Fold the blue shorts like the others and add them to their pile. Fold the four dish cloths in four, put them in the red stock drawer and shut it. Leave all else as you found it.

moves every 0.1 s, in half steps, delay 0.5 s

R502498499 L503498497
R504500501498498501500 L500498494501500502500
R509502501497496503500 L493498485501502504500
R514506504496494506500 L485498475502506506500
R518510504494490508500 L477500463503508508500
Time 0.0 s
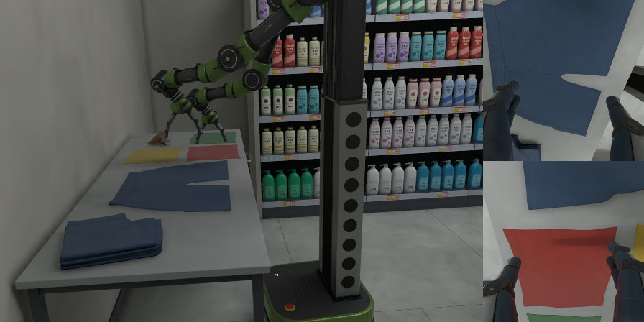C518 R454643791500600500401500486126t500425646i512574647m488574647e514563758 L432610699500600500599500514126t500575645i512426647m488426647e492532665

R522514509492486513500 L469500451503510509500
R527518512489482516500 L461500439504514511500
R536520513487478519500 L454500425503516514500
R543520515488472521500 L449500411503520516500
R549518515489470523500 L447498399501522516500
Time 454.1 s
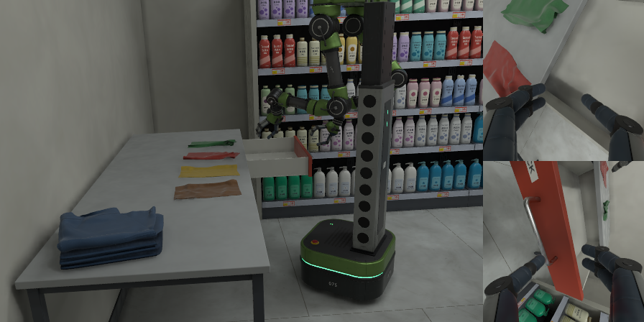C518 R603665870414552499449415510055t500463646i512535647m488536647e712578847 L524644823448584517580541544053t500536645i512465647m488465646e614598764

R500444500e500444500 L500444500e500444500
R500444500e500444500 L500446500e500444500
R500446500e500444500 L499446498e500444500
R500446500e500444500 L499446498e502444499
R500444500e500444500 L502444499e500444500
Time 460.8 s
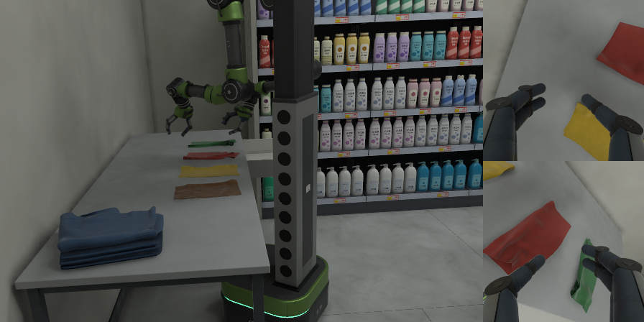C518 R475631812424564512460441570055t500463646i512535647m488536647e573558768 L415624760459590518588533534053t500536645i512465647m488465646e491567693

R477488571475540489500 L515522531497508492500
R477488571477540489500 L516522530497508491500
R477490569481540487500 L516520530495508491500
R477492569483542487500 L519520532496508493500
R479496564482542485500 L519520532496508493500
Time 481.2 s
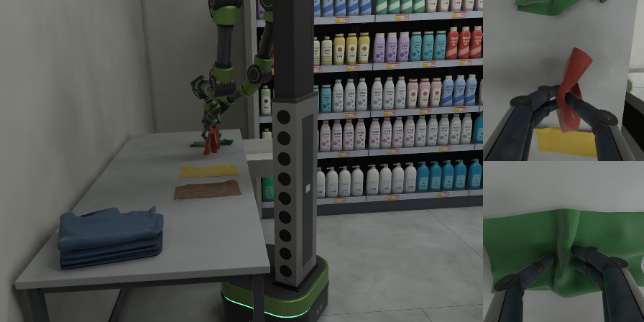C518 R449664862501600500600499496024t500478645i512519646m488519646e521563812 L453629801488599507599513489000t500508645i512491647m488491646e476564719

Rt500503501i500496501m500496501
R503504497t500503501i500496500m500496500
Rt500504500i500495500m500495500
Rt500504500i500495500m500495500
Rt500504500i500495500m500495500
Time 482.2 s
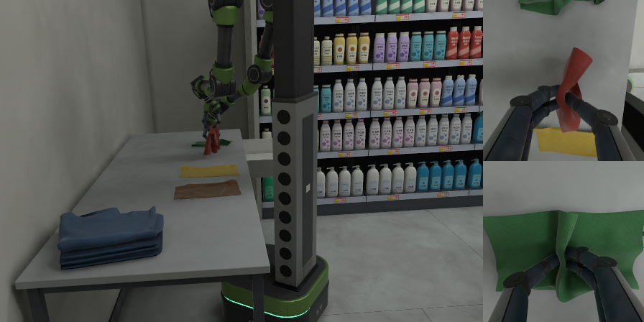C518 R449664862502600500600499496003t500487645i512508647m488508647e521563812 L453629801488599507599513489000t500508645i512491647m488491646e476564720

R501504496t500520492i500487493m500487493
Rt500529484i500480488m500480488
R503504497t500530483i500477487m500477487
R503504497m500478487
R503504497m500479488
hold
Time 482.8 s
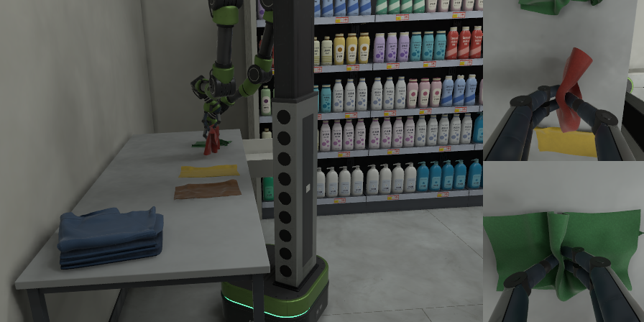C518 R449664862502600500600498496000t500487646i512504647m488505647e521563812 L453629801488599507599513489000t500508645i512491647m488491646e476564720

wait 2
R501496497500500500500
R503492497
R503484497
R503476497
R503466497501500502500
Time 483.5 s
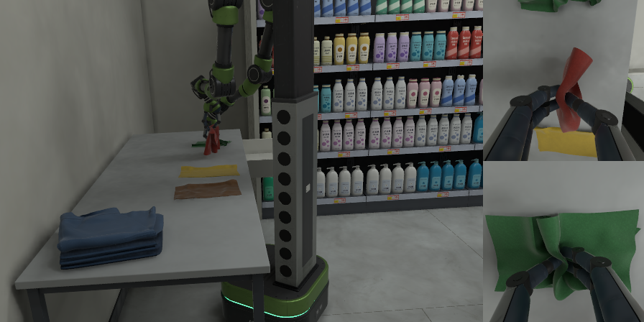C518 R449664862502600500600498496000t500490644i512503646m488503646e521562812 L453629801488599507599513489000t500508645i512491647m488491646e476564719

R503458497
R501448497
R501442497
R501438497
R501438497
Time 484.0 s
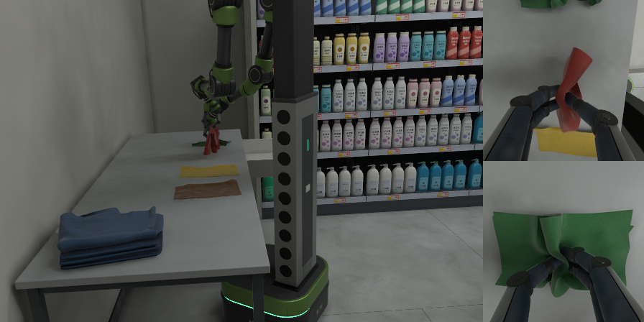C518 R450661862501600500600499496000t500491644i512503646m488503646e523563810 L453629801488599507599513489000t500508645i512491647m488491646e476564719

R501438497
R499436498
R501436497
R501438497498500501500
R501442497
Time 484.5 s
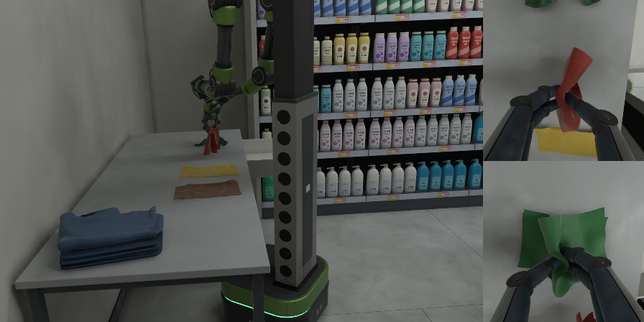C518 R450650862501600500600499496000t500491644i512503646m488503646e527565806 L453629801488599507599513489000t500508645i512491647m488491646e476564719

R500448500
R502456499500500500500
R501462497
R501470497
R501478497
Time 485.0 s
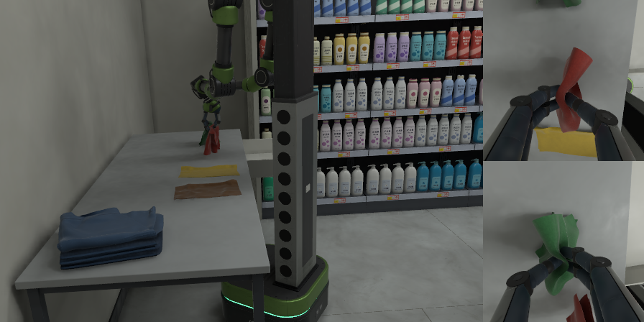C518 R450637862500600500600500496000t500491644i512503646m488503646e530566804 L453629801488599507599513489000t500508645i512491647m488491646e476564719

R501486497
hold
hold
hold
hold
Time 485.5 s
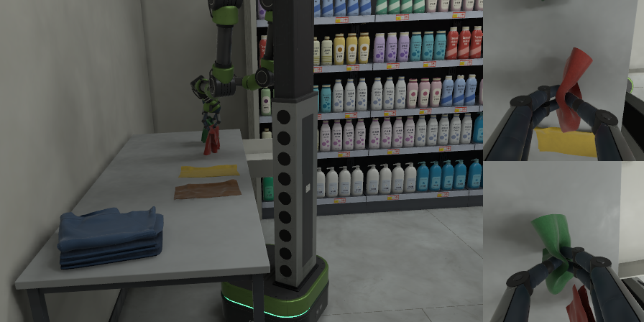C518 R450630862500600500600500496000t500491644i512503646m488503646e531566803 L453629801488599507599513489000t500508645i512491647m488491646e476564719

hold
hold
hold
hold
hold
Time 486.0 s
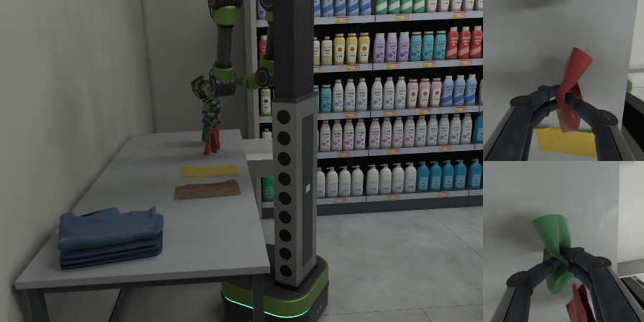C518 R450629862500600500600500496000t500491644i512503646m488503646e531566803 L453629801488599507599513489000t500508645i512491647m488491646e476564719

hold
hold
hold
hold
hold
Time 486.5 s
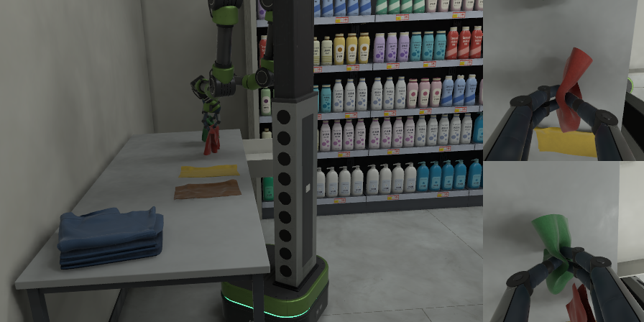C518 R450629862500600500600500496000t500491644i512503646m488503646e531566803 L453629801488599507599513489000t500508645i512491647m488491646e476564719

hold
hold
hold
hold
hold
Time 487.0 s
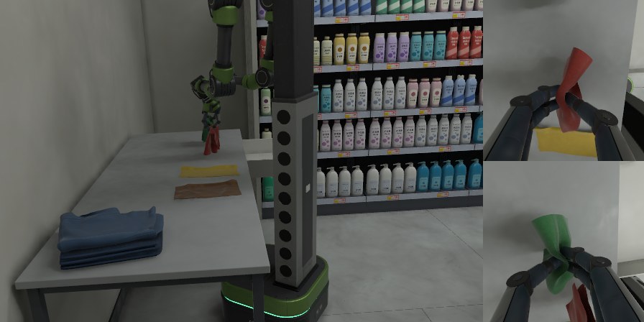C518 R450629862500600500600500496000t500491644i512503646m488503646e531566803 L453629801488599507599513489000t500508645i512491647m488491646e476564719

B497497502
B492489505
B485480509
B478472513
B472464517
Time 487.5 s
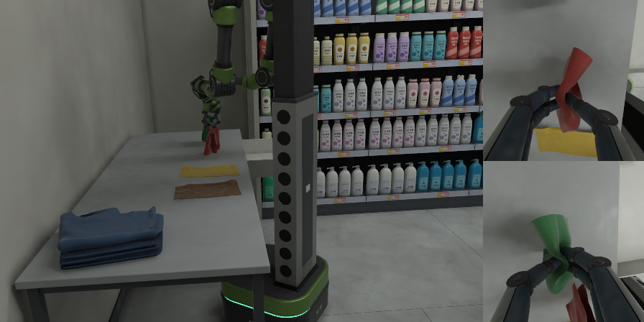C518 R450629862500600500600500496000t500491644i512503646m488503646e531566803 L453629801488599507599513489000t500508645i512491647m488491646e476564719

B467457519
B464453522
B462450523
B461448524
B461447524
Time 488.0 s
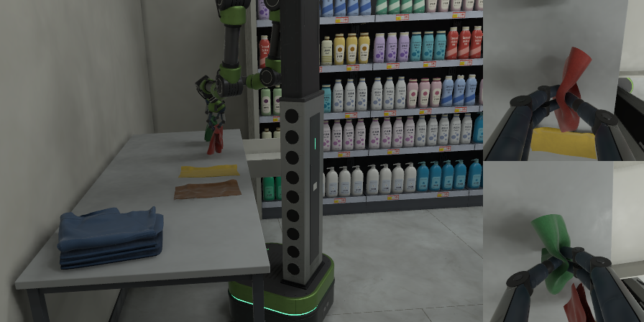C518 R458629864501600500600499500000t500491644i512503646m488503646e542566808 L464630803488599506599513493000t500508645i512491647m488491646e491564723

B462449524
B464452523
B467457520
R499498496 B471462517
B476470514
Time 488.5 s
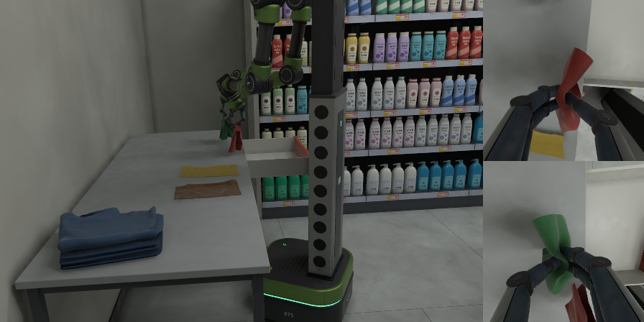C518 R479629871500600500600500508000t500491644i512503646m488503646e567566823 L491629811487599505599513502000t500508645i512491647m488491646e523564733

B483478511
B490487507
B496494503
B499494502
B500487504
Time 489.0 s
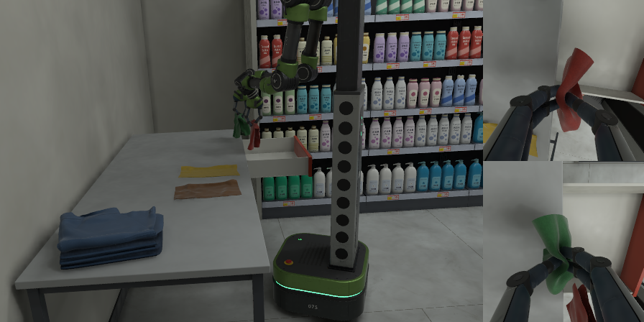C518 R496629878500600500599500516000t500491644i512503646m488503646e586566836 L512629819486599504599513509000t500508645i512491647m488491646e549564744

B499476507
B498466510
B497458512
B497452514
B498447516
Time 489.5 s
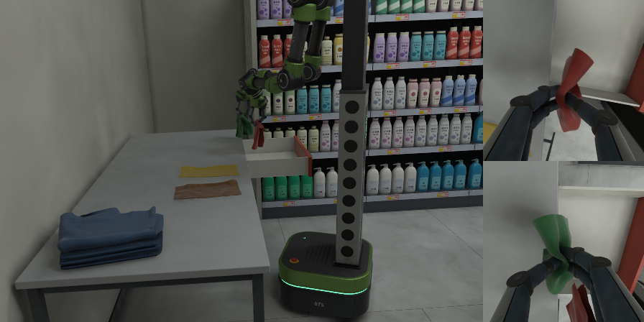C518 R497629880501600500598499517000t500491644i512503646m488503646e590566841 L514630821487599504599512511000t500508645i512491647m488491646e554564747

B498443517
B498441518
B497441518
B498442518
B498443517
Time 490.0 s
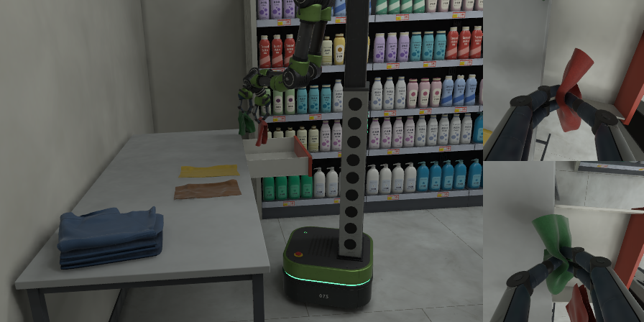C518 R502629897500600500598500522000t500491644i512503646m488503646e595566862 L521629839486599503598513516000t500508645i512491647m488491646e564564767

B498447516
B497453515
B498460513
B498467510
B499476507
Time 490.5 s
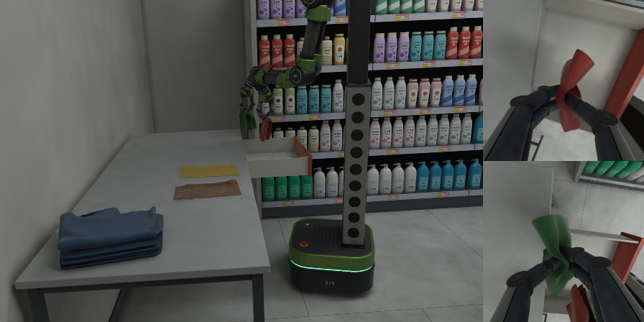C518 R504629920500600500596500529000t500491644i512503646m488503646e600566891 L527629864486599502597513522000t500507645i512491647m488491646e575564794

B499486504
hold
hold
B500500500
hold
